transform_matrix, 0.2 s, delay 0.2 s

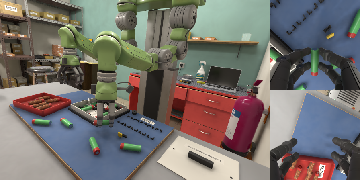R 475 -239 106, 0 0 -100, -41 91 0, 77, tips 18 -46 146, 18 46 147, -18 46 147, -18 -46 147. L 577 162 60, 0 0 -100, 68 73 0, 12, tips 19 13 147, 18 -15 147, -18 -15 146, -18 14 146. Base. Camera 878 488 314, -78 -55 -28, -59 80 9
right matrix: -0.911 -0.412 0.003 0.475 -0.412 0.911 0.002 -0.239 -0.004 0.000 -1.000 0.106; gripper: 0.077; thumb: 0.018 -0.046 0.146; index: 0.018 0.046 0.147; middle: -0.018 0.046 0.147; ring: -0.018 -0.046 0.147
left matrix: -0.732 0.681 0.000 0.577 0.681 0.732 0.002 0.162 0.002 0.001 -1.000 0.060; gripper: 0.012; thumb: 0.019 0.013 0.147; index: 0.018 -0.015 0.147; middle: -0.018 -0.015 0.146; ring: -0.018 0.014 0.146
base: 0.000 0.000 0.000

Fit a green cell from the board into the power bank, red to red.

right matrix: -0.911 -0.412 0.004 0.476 -0.412 0.911 0.002 -0.239 -0.004 0.000 -1.000 0.106; gripper: 0.076
left matrix: -0.732 0.682 -0.001 0.578 0.682 0.732 0.002 0.161 0.003 0.001 -1.000 0.060; gripper: 0.000; thumb: 0.019 -0.002 0.141; index: 0.018 0.006 0.137; middle: -0.018 0.005 0.138; ring: -0.018 -0.005 0.138
